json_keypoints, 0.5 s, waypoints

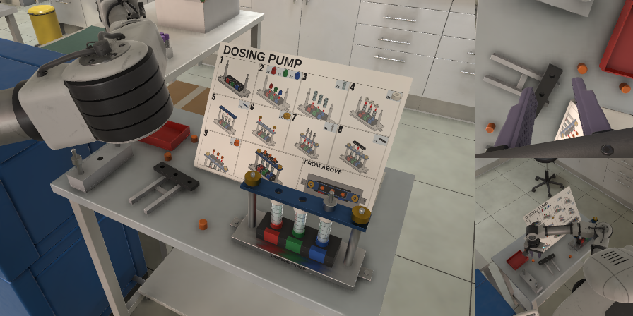R 670 -51 157, -1 -1 -100, 85 52 -1, 38. Base. Camera 167 -597 579, 68 41 -61, 50 -86 -1
{"arm": {"points": [670.9, -49.8, 277.1, 645.3, -65.8, 157.4, 694.6, -35.5, 156.8]}, "base": [0.0, 0.0, 0.000]}

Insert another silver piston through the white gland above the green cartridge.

{"arm": {"points": [676.7, 51.4, 259.4, 651.3, 35.8, 139.6, 700.6, 66.1, 139.2]}}
